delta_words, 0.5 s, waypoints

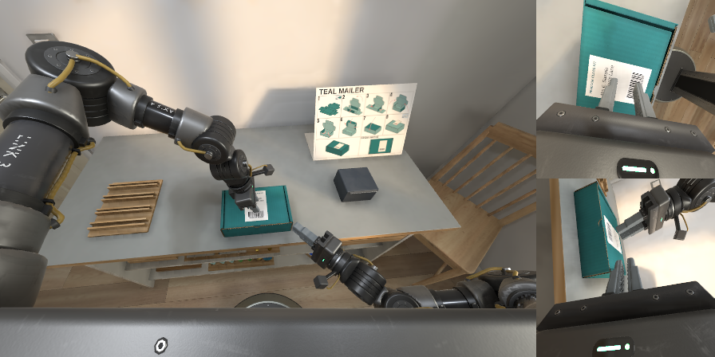R 87 550 235, -71 7 70, -1 -100 9, 8. L -42 562 324, 25 97 3, 10 1 -100, 29. Base. Head 0 53. Camera 664, 0 79 61, 100 0 0

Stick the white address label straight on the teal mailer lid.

R right 28 up 12 near 6 tipaway 0 open 1 L right 1 down 22 near 8 tipaway 0 B500500500
